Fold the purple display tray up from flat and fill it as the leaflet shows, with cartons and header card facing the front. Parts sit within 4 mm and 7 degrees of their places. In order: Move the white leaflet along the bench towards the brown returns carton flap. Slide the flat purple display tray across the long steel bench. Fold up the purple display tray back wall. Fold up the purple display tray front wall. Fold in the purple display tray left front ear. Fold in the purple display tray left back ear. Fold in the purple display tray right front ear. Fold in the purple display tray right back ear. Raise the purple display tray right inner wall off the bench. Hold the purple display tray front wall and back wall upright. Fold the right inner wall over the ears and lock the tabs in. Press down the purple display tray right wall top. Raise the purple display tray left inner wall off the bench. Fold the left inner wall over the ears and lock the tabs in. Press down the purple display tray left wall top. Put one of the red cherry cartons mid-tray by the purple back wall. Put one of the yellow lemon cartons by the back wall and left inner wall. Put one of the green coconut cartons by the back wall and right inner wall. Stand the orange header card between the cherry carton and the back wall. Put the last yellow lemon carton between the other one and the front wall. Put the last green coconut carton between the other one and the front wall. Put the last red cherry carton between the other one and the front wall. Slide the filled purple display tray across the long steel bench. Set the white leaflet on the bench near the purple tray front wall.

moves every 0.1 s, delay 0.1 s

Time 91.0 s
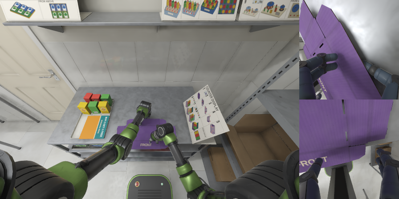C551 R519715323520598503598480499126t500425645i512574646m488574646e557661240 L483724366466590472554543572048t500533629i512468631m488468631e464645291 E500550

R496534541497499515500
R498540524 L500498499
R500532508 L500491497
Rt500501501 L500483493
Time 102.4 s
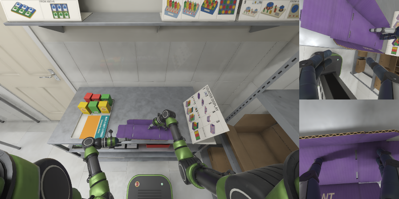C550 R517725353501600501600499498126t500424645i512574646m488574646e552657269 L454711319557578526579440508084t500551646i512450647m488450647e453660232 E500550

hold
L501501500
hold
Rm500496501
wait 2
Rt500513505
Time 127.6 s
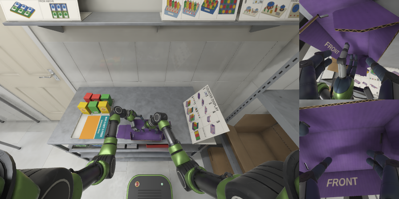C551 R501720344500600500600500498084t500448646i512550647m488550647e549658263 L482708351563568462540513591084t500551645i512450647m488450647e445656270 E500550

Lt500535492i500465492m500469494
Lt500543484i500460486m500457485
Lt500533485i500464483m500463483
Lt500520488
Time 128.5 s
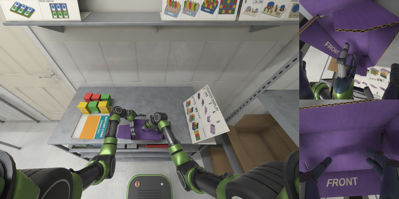C551 R501720344500600500600500498084t500448646i512550647m488550647e549658263 L482708351563568462540513591126t500602627i512397629m488398629e445656270 E500550

R501526498 L501526489501499500500
R501521498 L500517480
L500506473503497500500
L500501471505495499500
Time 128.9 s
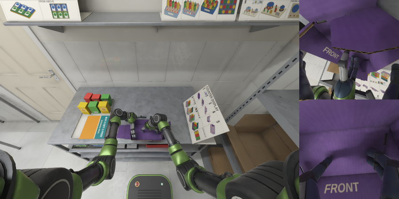C550 R501724345500600500600500497085t500449646i512551646m488551646e549658264 L483715349563568463539513591126t500603627i512397629m488398629e445657269 E500550

L500502477507492498500
L500505485507491498500
Rt500501500i500498501m500498501 L499505493506492498500
Lt500498502
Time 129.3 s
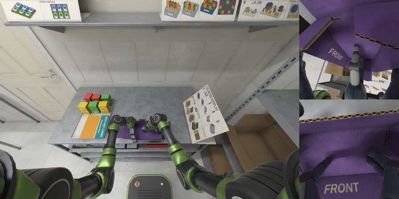C550 R501724346500600500600500497085t500448645i512551646m488551646e548658265 L483715343566570472533506594126t500604626i512397629m488398629e445660257 E500550

hold
hold
Rm500498502 Lt500497502
Rm500497502
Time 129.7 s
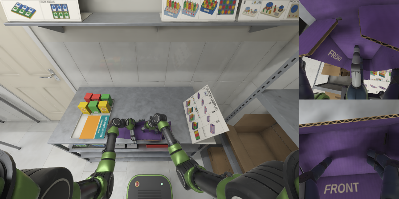C550 R501724345501600500600499497085t500448645i512551646m488551646e548658265 L483716342568570478529502596126t500604626i512397629m488398629e445660254 E500550

R502509498t500506501i500494501m500493501 Lt500494504i500505503m500505503
R502491498t500513491i500487492m500487492 L499501501t500501499i500514508m500513508
R503468498500500502500 L498500502499499500500
R508444500501500506500t500514488i500487488m500487488 L497499502500499500500i500498499m500512507
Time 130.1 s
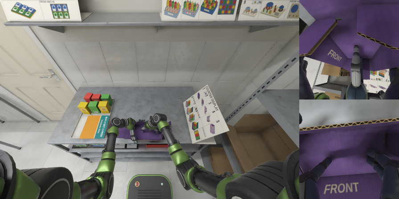C550 R501724345501600500600499498078t500452644i512547645m488547645e548658265 L483716342568570478529502596126t500599630i512403632m488403632e445660253 E500550

R516429500502500511500t500513490i500488490m500488490 L497498503m500510507
R532432499502500519500t500512494i500489493m500489493 L498498502502499499500t500497503i500505503m500503502
R547440500503499525500t500502499i500499500m500499500 L498497503t500495504m500501500
R562455500503499524500t500512494i500491496m500491496 L499498503501498499500m500500499
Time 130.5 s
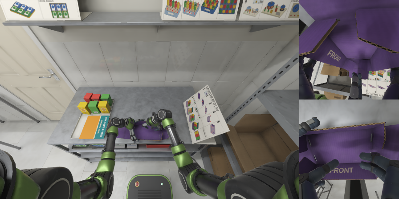C551 R505706344491600501600509497042t500470631i512529632m488529632e552659260 L482715342568570478528502596126t500601628i512402631m488415640e445660252 E500550

R571468500503499520500t500504498i500497498m500497498 L499499504
R577483500501500514500t500510495i500492496m500492496 L499500503501499500500t500497502i500505503m500501501
R578496501501500510500t500498502i500500501m500500501 L498500503t500497502i500506503m500502501
R576511504500499509500t500497502 L497502502t500497502i500507504m500503502
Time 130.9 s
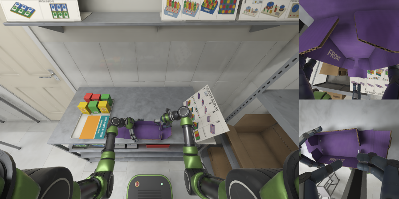C550 R525694345467594504595533499029t500478627i512524629m488524629e556660257 L481715344569570480527501596126t500597631i512407634m488415639e445660253 E500550

R571525507500499511500 L497503501t500496503i500508505m500504502
R560536506500499510500 L497506501t500496503m500504503
R546541504500500508500 L497508500t500498501m500502501
R528532500 L497508500t500501499i500505503m500499499
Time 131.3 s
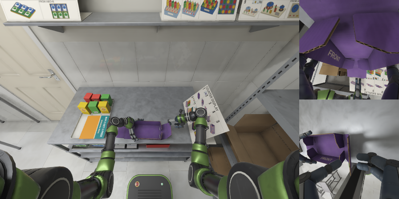C550 R547700347456590504590544500031t500475629i512524631m488524631e562659263 L480715344569570480526501596126t500594633i512409635m488419642e445660254 E500550

L497507499i500506504
R504506499 L497506498501500499500i500505503
hold
hold
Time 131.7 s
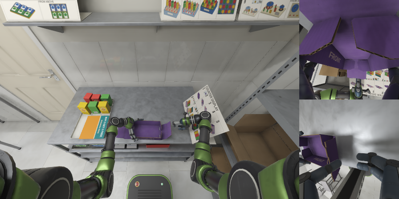C550 R554708347453588504588547499032t500475629i512524631m488524631e564658265 L480716345568570480527501596126t500597631i512409635m488418641e444660254 E500550

R499500500500500500500
hold
hold
hold
